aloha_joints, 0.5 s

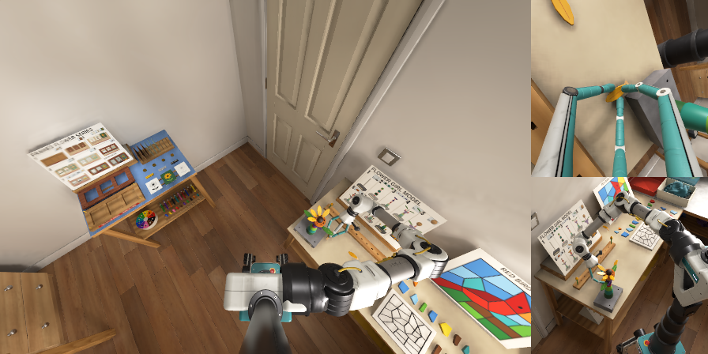R joints 52 77 -90 82 -69 77 98, 287 -402 22, -42 38 -83, 28 92 28, 18, tips 0 -17 200, 10 5 198, -15 10 200. Torso joints 418. Base. Camera 50 -11 1156, 49 1 -87, 2 -100 -1
[0.915, 1.345, -1.574, 1.439, -1.197, 1.347, 1.713, 0.10, 0.000, -0.017, 0.200, 0.010, 0.005, 0.198, -0.015, 0.010, 0.200, 0.418, 0.000, 0.000, 0.000]

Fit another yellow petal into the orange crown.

[0.937, 1.376, -1.556, 1.478, -1.201, 1.381, 1.736, 0.01, 0.000, -0.012, 0.199, 0.010, 0.006, 0.198, -0.010, 0.005, 0.198, 0.418, 0.000, 0.000, 0.000]
